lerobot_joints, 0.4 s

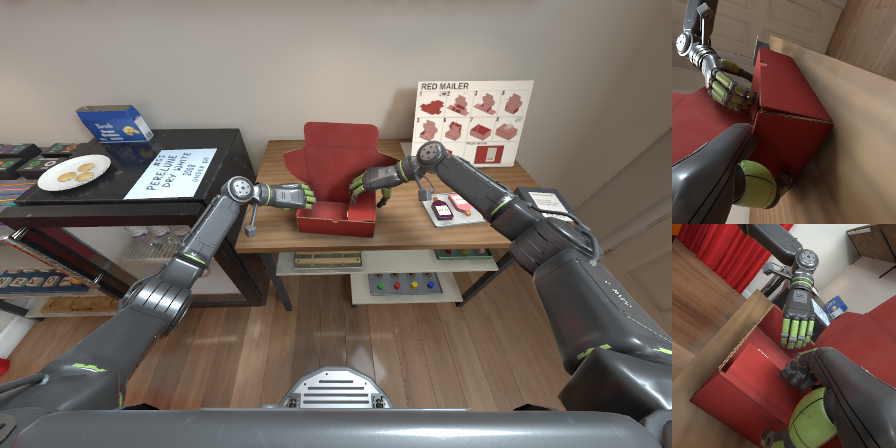R joints 66 29 -65 62 107 -62 -70, 593 -95 891, 15 19 -97, 7 98 20, 65, tips 15 7 124, 21 88 125, 4 87 125, -12 87 122, -28 89 109. L joints 41 22 -30 71 77 -58 -95, 620 112 844, 58 -17 -80, 7 98 -16, 4, tips 14 -49 121, 20 -66 125, 4 -69 124, -12 -71 122, -28 -74 110. Torso joints 413. Base. Head 0 50. Camera 95 -1 1378, 64 0 -77, 0 -100 0
{"right_j1.pos": 66.0, "right_j2.pos": 28.9, "right_j3.pos": -64.6, "right_j4.pos": 61.9, "right_j5.pos": 106.5, "right_j6.pos": -61.6, "right_j7.pos": -70.4, "right_grip.pos": 68, "right_thumb_x.pos": 15.0, "right_thumb_y.pos": 7.3, "right_thumb_z.pos": 124.2, "right_index_x.pos": 21.2, "right_index_y.pos": 88.3, "right_index_z.pos": 125.1, "right_middle_x.pos": 4.3, "right_middle_y.pos": 86.7, "right_middle_z.pos": 124.8, "right_ring_x.pos": -12.1, "right_ring_y.pos": 86.7, "right_ring_z.pos": 121.8, "right_little_x.pos": -27.6, "right_little_y.pos": 88.7, "right_little_z.pos": 109.2, "left_j1.pos": 40.8, "left_j2.pos": 22.1, "left_j3.pos": -29.6, "left_j4.pos": 70.5, "left_j5.pos": 76.7, "left_j6.pos": -58.3, "left_j7.pos": -94.5, "left_grip.pos": 4, "left_thumb_x.pos": 14.4, "left_thumb_y.pos": -48.6, "left_thumb_z.pos": 120.7, "left_index_x.pos": 20.4, "left_index_y.pos": -65.6, "left_index_z.pos": 124.9, "left_middle_x.pos": 4.0, "left_middle_y.pos": -68.8, "left_middle_z.pos": 123.8, "left_ring_x.pos": -12.3, "left_ring_y.pos": -70.5, "left_ring_z.pos": 121.8, "left_little_x.pos": -27.6, "left_little_y.pos": -73.7, "left_little_z.pos": 109.5, "t1.pos": 413.0, "forward.pos": 0.0, "left.pos": 0.0, "turn_left.pos": 0.0, "pan.pos": 0.1, "tilt.pos": 50.0}

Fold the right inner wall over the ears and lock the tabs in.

{"right_j1.pos": 65.9, "right_j2.pos": 28.3, "right_j3.pos": -64.6, "right_j4.pos": 60.8, "right_j5.pos": 106.6, "right_j6.pos": -61.7, "right_j7.pos": -71.0, "right_grip.pos": 66, "right_thumb_x.pos": 15.0, "right_thumb_y.pos": 7.8, "right_thumb_z.pos": 124.2, "right_index_x.pos": 20.6, "right_index_y.pos": 86.0, "right_index_z.pos": 125.4, "right_middle_x.pos": 3.3, "right_middle_y.pos": 85.7, "right_middle_z.pos": 125.8, "right_ring_x.pos": -12.1, "right_ring_y.pos": 87.4, "right_ring_z.pos": 121.6, "right_little_x.pos": -27.7, "right_little_y.pos": 88.3, "right_little_z.pos": 109.0, "left_j1.pos": 39.5, "left_j2.pos": 21.4, "left_j3.pos": -29.7, "left_j4.pos": 68.8, "left_j5.pos": 76.6, "left_j6.pos": -56.6, "left_j7.pos": -97.8, "left_grip.pos": 0, "left_thumb_x.pos": 19.9, "left_thumb_y.pos": -76.7, "left_thumb_z.pos": 102.9, "left_index_x.pos": 19.8, "left_index_y.pos": -44.8, "left_index_z.pos": 117.0, "left_middle_x.pos": 4.1, "left_middle_y.pos": -64.2, "left_middle_z.pos": 122.4, "left_ring_x.pos": -12.1, "left_ring_y.pos": -65.1, "left_ring_z.pos": 120.6, "left_little_x.pos": -27.5, "left_little_y.pos": -72.3, "left_little_z.pos": 109.5, "t1.pos": 412.5, "forward.pos": 0.0, "left.pos": 0.1, "turn_left.pos": 0.0, "pan.pos": 0.1, "tilt.pos": 50.0}
